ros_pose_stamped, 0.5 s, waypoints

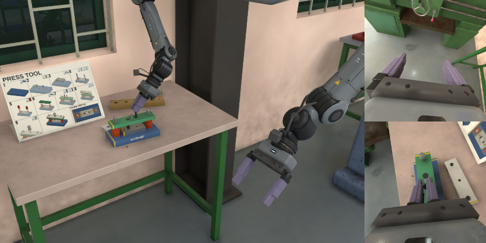R 281 -375 135, 62 -18 -76, -31 -95 -2, 13. L 528 378 260, 73 -13 -67, -18 -98 0, 94. Base. Camera 1185 748 854, -64 -60 -48, -69 73 1
right_pose: {position: {x: 0.2805, y: -0.3746, z: 0.1347}, orientation: {x: 0.926, y: -0.149, z: 0.344, w: 0.044}}
right_gripper: {position: 0.0129}
left_pose: {position: {x: 0.5282, y: 0.3777, z: 0.2600}, orientation: {x: 0.910, y: -0.081, z: 0.404, w: 0.035}}
left_gripper: {position: 0.0940}
base: {forward: 0.0000, left: 0.0000, turn_left: 0.000}

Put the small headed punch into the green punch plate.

right_pose: {position: {x: 0.2816, y: -0.3746, z: 0.1309}, orientation: {x: 0.927, y: -0.148, z: 0.342, w: 0.044}}
right_gripper: {position: 0.0000}
left_pose: {position: {x: 0.5279, y: 0.3777, z: 0.2597}, orientation: {x: 0.910, y: -0.081, z: 0.404, w: 0.035}}
